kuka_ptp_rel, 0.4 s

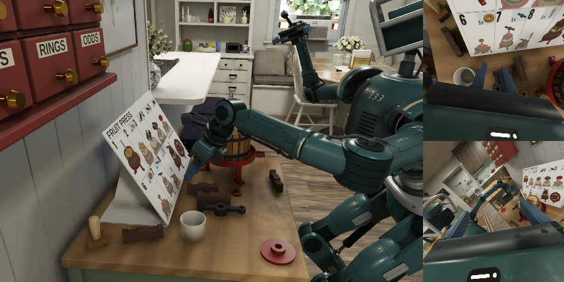R joints 39 64 26 104 -41 86 4, 325 -323 446, 30 95 -7, 86 -30 -41, 110. L joints 93 45 -86 83 -98 69 20, 624 229 139, 46 -16 -88, -34 -94 -1, 29. Torso joints 268. Base. Camera 520 965 550, 7 -92 -40, -100 -8 2

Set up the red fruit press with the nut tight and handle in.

L: PTP_REL {A1 -2.05, A2 -0.64, A3 -2.00, A4 -5.12, A5 -7.06, A6 -1.31, A7 13.27}
